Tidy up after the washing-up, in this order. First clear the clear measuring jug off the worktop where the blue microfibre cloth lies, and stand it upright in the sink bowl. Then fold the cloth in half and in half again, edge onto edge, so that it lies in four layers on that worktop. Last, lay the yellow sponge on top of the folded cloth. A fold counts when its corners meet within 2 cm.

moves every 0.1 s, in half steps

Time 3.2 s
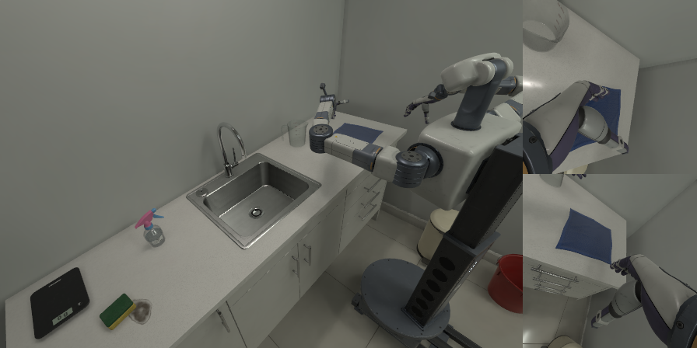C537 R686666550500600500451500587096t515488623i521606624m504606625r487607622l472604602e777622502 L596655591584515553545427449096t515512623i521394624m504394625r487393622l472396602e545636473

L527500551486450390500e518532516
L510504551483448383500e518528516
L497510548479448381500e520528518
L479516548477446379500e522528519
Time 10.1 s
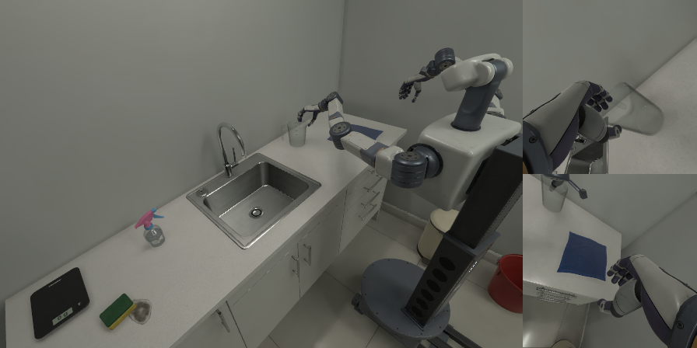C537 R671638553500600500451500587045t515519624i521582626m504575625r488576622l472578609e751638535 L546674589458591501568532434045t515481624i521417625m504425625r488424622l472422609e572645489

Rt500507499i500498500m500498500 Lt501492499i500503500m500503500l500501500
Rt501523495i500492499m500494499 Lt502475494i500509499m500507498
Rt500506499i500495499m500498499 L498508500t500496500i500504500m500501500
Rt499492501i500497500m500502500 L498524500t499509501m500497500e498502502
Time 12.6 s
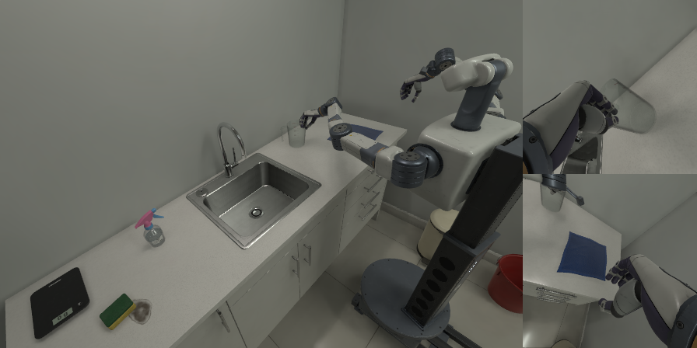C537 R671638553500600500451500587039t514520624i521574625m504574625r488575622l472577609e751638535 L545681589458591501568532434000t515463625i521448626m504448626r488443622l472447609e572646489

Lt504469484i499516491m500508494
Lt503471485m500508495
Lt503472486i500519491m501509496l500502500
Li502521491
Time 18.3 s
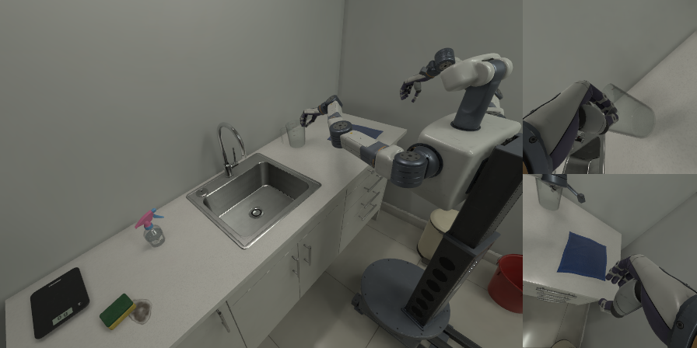C537 R671638553500600500451500587039t514520624i521574625m504574625r488575622l472577609e751638535 L545676588458591500569531434000t518459623i521446626m506449625r488449621l472450609e570642489

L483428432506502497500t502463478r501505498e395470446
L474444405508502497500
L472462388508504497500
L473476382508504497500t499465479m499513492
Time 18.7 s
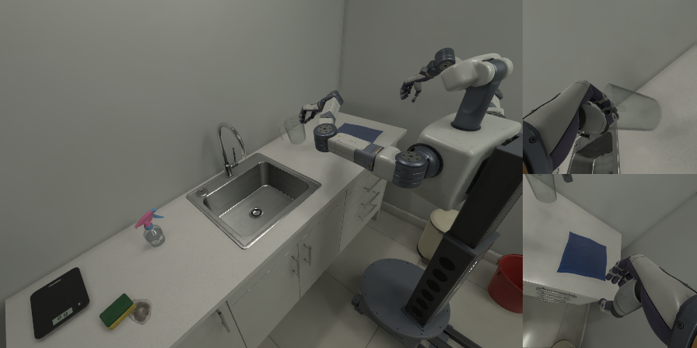C537 R671638553500600500451500587039t514520624i521574625m504574625r488575622l472577609e751638535 L542666575460591505568533435000t520458623i521446626m506448625r488454619l472450609e548639475

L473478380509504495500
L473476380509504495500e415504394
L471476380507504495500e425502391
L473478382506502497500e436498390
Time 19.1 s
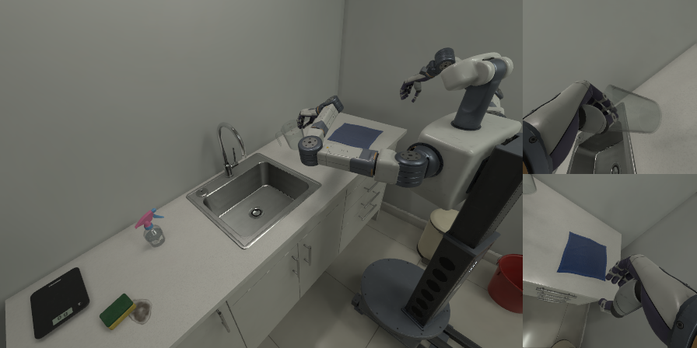C537 R671638553500600500451500587039t514520624i521574625m504574625r488575622l472577609e751637535 L536661549463592512567536434000t519458623i521446626m501449625r489455619l472450609e531640455

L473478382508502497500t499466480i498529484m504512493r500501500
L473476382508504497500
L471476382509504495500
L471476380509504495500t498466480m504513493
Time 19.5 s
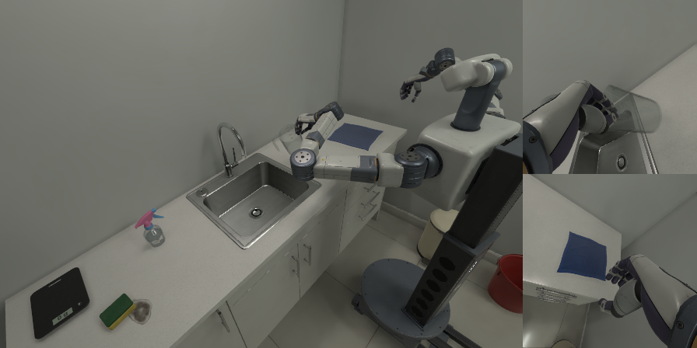C537 R671638553500600500451500587039t514520624i521574625m504574625r488575622l472577609e751638535 L531657527466592519566538435000t519458623i520445626m501449625r488455619l472450609e521641432

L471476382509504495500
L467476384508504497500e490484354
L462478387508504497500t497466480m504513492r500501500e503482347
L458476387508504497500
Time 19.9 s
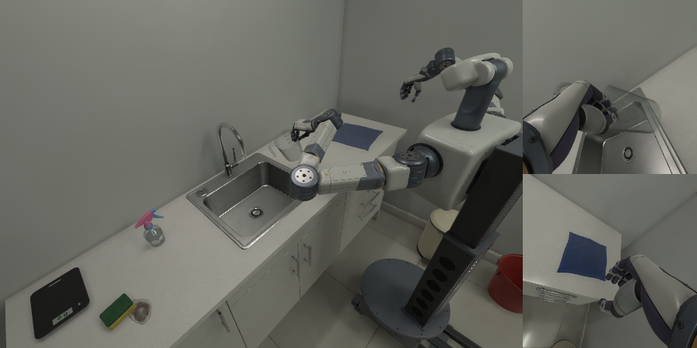C537 R671638553500600500451500587039t514520624i521574625m504574625r488575622l472577609e751637535 L524652504468592525565540436000t518458623i520445626m502449625r488455619l472450609e519638404

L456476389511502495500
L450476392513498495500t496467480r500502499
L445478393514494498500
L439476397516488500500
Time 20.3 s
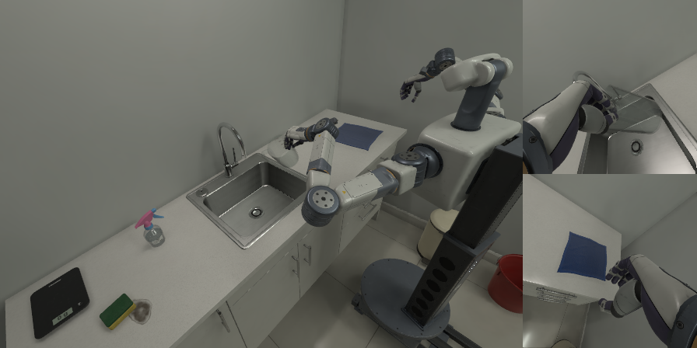C537 R671638553500600500451500587039t514520624i521574625m504574625r488575622l472577609e751638535 L516648485471590531566542438000t518458623i520446626m502449625r488456619l472450609e527635373

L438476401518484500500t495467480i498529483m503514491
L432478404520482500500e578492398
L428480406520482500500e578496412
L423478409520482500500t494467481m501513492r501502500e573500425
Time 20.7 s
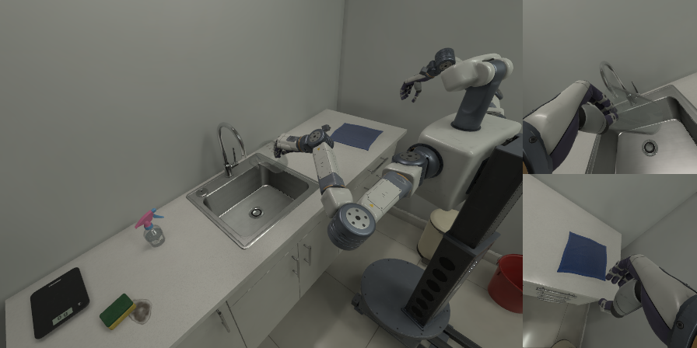C537 R671638553500600500451500587039t514520624i521574625m504574625r488575622l472577609e751638535 L502643464467586540573550453000t518458623i521446626m505449625r488456619l472450609e542633352

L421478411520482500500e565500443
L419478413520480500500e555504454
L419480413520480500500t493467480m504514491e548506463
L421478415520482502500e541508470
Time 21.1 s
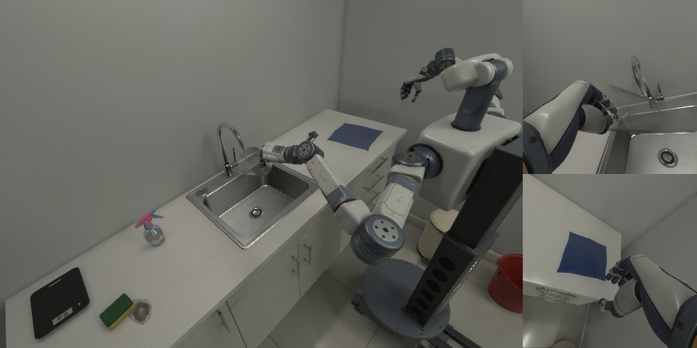C537 R671638553500600500451500587039t514520624i521574625m504574625r488575622l472577609e751638535 L486639447462580546578555470000t518458623i521446626m502449625r489457619l472450609e554633342

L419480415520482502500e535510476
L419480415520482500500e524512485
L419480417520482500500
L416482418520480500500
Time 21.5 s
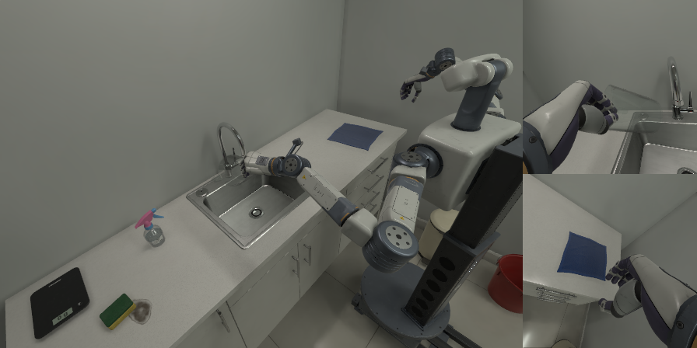C537 R671638553500600500451500587039t514520624i521574625m504574625r488575622l472577609e751638535 L469635430456573552581558487000t518458623i521446626m503449625r489457619l472450609e559635338

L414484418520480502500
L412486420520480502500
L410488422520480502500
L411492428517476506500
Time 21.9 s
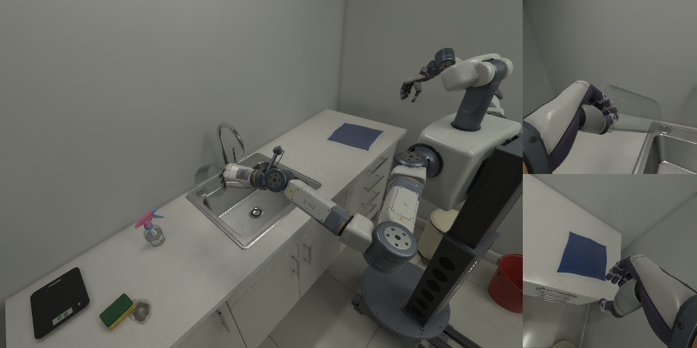C537 R671638553500600500451500587039t514520624i521574625m504574625r488575622l472577609e751638535 L452632414449566555581559505000t518458623i521446626m503449625r489457619l472450609e558636338

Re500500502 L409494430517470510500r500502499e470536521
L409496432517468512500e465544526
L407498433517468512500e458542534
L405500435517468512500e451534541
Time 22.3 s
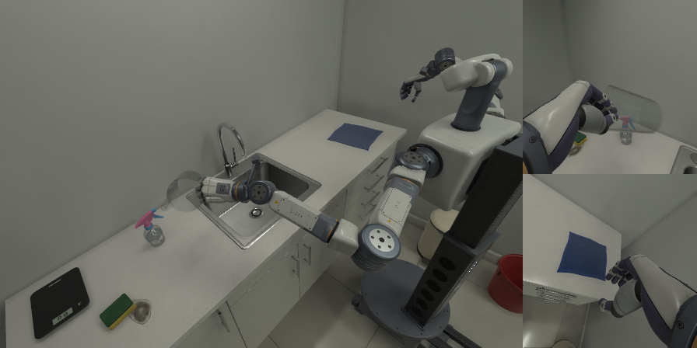C537 R671638553500600500451500587039t514520624i521574625m504574625r488575622l472577609e751637535 L433631400434556550574561528000t518458623i521446626m503449625r488458619l472450609e552642343

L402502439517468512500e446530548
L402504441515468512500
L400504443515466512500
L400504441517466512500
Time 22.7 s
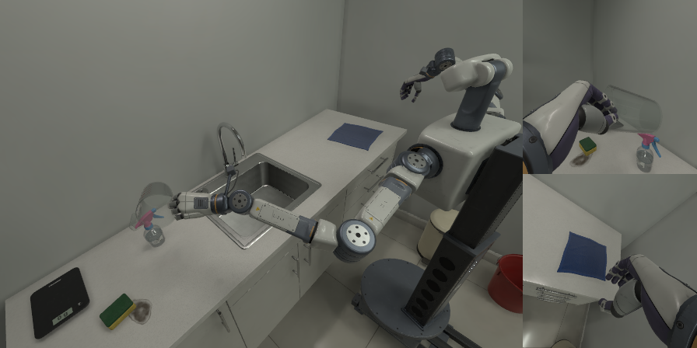C537 R671638553500600500451500587039t514520624i521574625m504574625r488575622l472577609e751638535 L413632388421547540562562549000t518458623i521446626m503449625r488458619l472450609e541646353

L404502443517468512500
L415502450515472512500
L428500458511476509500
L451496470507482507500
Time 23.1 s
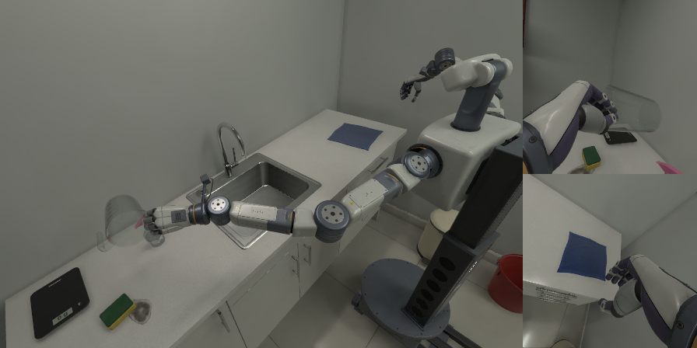C537 R671638553500600500451500587039t514520624i521574625m504574625r488575622l472577609e751638535 L396633378413539530548560564000t518458623i521446626m503449625r488458619l472450609e530641368

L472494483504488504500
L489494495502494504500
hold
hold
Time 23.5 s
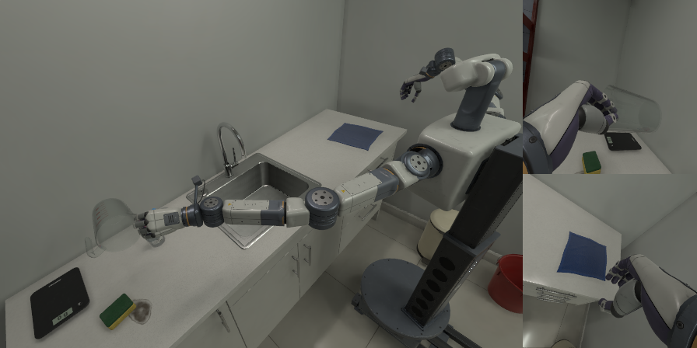C537 R671638553500600500451500587039t514520624i521574625m504574625r488575622l472577609e751638535 L391633374410536525542559568000t518458623i521446626m503449625r488458619l472450609e526636375

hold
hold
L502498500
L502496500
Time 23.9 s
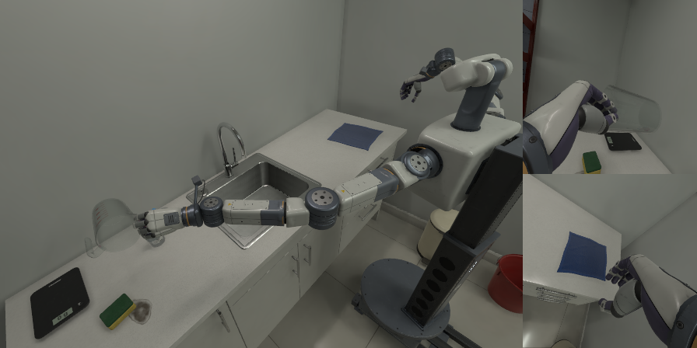C537 R671638553500600500451500587039t514520624i521574625m504574625r488575622l472577609e751638535 L391633374410536525542559568000t518458623i521446626m503449625r488458619l472450609e526636375

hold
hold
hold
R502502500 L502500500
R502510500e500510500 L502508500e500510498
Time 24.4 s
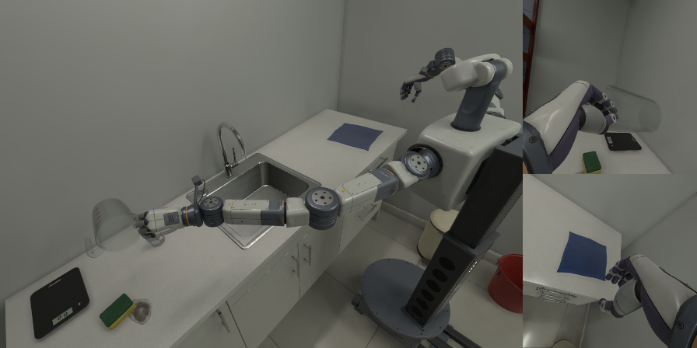C537 R671638553500600500451500587039t514520624i521574625m504574625r488575622l472577609e751638535 L391633374410536525542559568000t518458623i521446626m503449625r488458619l472450609e526636375

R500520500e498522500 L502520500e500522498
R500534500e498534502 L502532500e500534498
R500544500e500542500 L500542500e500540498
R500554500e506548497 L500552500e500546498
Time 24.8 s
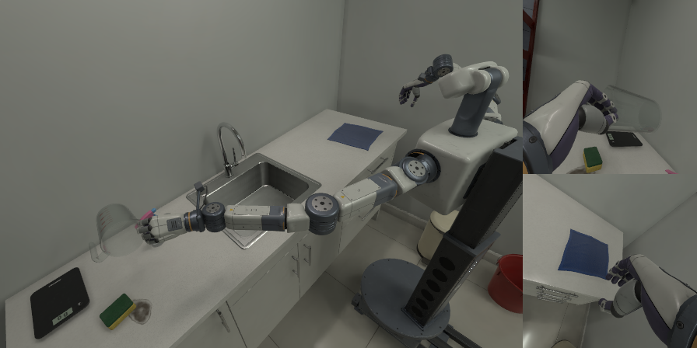C537 R671646553500600500451500587039t514520624i521574625m504574625r488575622l472577609e751643535 L391640374410536525542559569000t518458623i521446626m503449625r488458619l472450609e526642375

R502554500e504548496 L502552500e500548498
R502550500e502546498 L502546500e500546498
R500544500e500544500 L502542500e500544500
R500544500e500544500 L502542500t494466480i497530483m502513492e500544500
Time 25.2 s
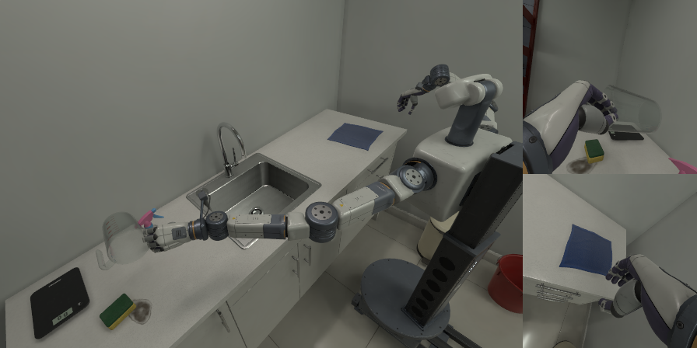C537 R671656553500600500451500587039t514520624i521574625m504574625r488575622l472577609e752653534 L391650374410536525542559568000t518458623i521446626m503449625r488458619l472450609e526651374

R500542500e500542500 L502542500e500544500
R502540500e500542500 L500540500e500544500
R502542500e500544500 L500542500m503515491e500546500
R502546500e500546500 L502542502e500546500
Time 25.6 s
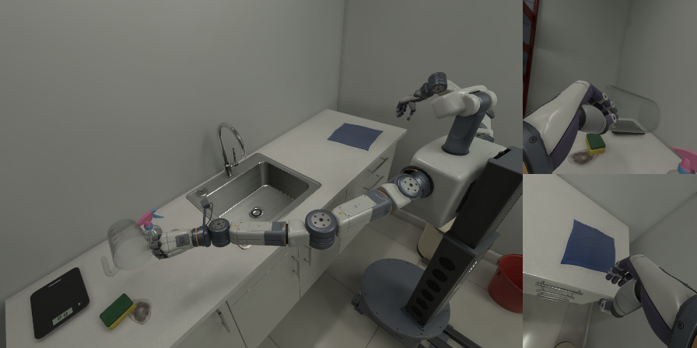C537 R671664553500600500451500587039t514520624i521574625m504574625r488575622l472577609e752661534 L391658374410536525542559568000t518458623i521446626m504449625r489459618l472450609e526660375

R500548502e500546500 L502544500e500546498
R500542502e498544502 L502540500i497530482m500512493r500498501e500544498
R500542500e498544502 L502542498e500544500
R500540500e500542500 L502540500m498510494r499497502e500542500
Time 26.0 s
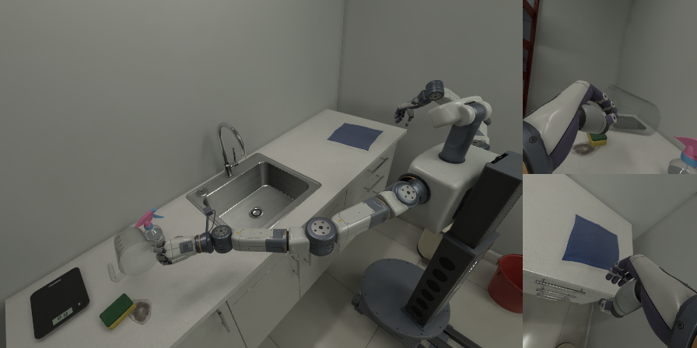C537 R671673553500600500451500587039t514520624i521574625m504574625r488575622l472577609e751670534 L391667374410536525542559568000t518458623i521446626m508449625r489459618l472450609e526668374

R500542500e500542500 L502540500m496508495r500498501e500542500
R502540500e500540500 L500538500m498511494e500542500
R502542500e500542500 L500540500t495467481m501515492r500500501e500544500
R500544500e500544500 L502540500e500546500
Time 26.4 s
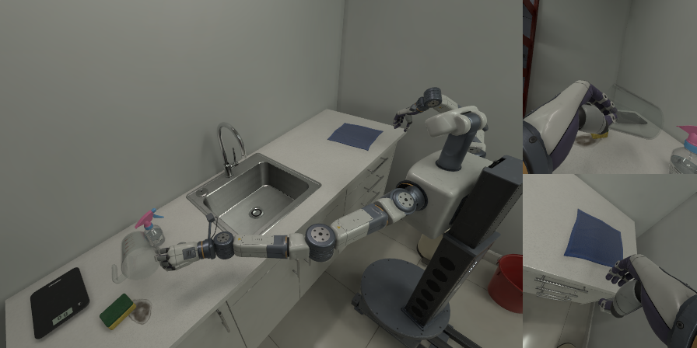C537 R671681553500600500451500587039t514520624i521574625m504574625r488575622l472577609e752678534 L391675374410536525542559568000t516458623i521446626m504447626r489458619l472450609e526677375

R500538500e496544504 L502536500m501517490r499499501e500546498
R500526500e493536505 L502524500e500538500
R500514500 L500512500
hold
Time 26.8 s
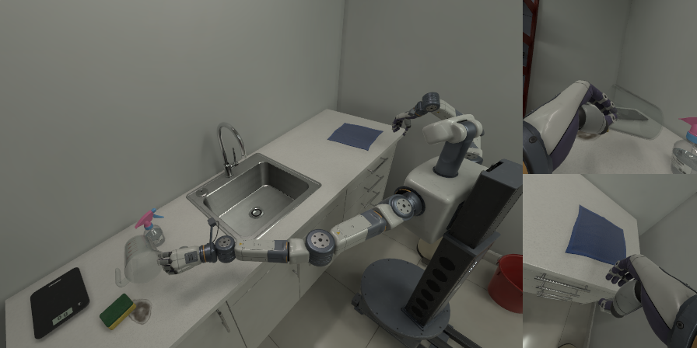C537 R670686553500600500451500587039t514520624i521574625m504574625r488575622l472577609e751685535 L391680374410536525542559568000t516458623i521446626m504447626r488458619l472450609e526684375

L502498500
hold
hold
hold
L499508494494496497500
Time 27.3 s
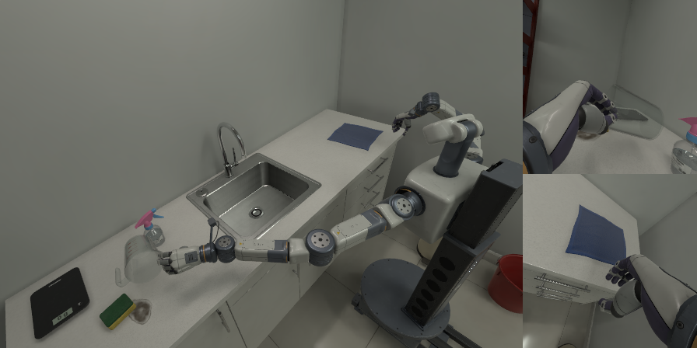C537 R670686553500600500451500587039t514520624i521574625m504574625r488575622l472577609e751685535 L391680374410536525542559568000t516458623i521446626m504447626r488458619l472450609e526684375

L495518487489492493500
L490526481483490488500
L488528481481490486500
L490524483483492488500
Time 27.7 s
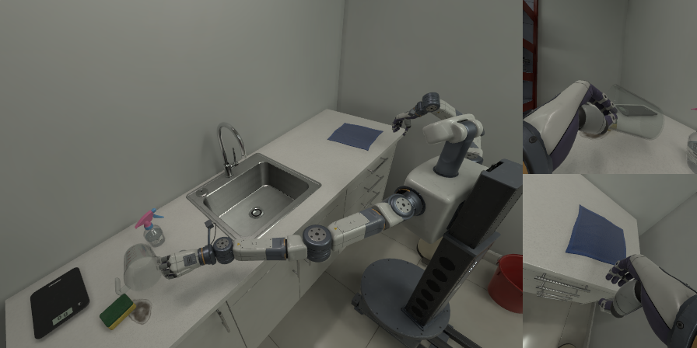C537 R671686553500600500451500587039t514520624i521574625m504574625r488575622l472577609e751685535 L389685371412544516543563565000t516458623i521446626m504447626r488458619l472450609e524682379

R502500500 L495518489489494491500
L499508494494496495500r501500500
L500502498
hold
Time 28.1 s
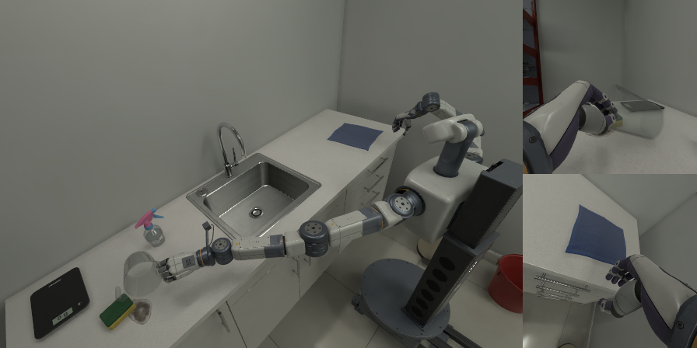C537 R671686553500600500451500587039t514520624i521574625m504574625r488575622l472577609e751685535 L389688369413549511544564563000t516458623i521446626m504447626r489458619l472450609e523681383

hold
L500498500
hold
hold
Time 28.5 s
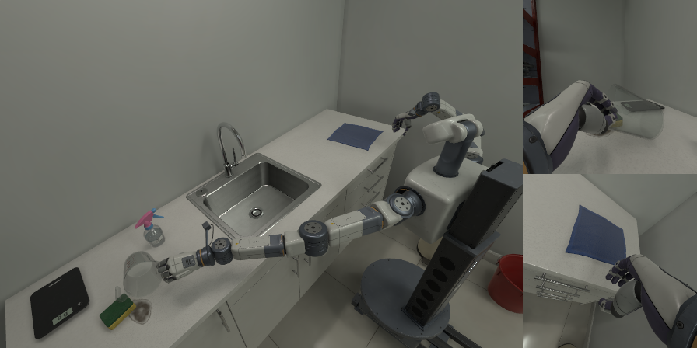C537 R671686553500600500451500587039t514520624i521574625m504574625r488575622l472577609e751685535 L388688369413549511544564563000t516458623i521446626m504447626r489458619l472450609e523681383

L501498494508496501500
L501496490516492500500t497468482r499500499
L499498488516492498500
L501502490514494498500
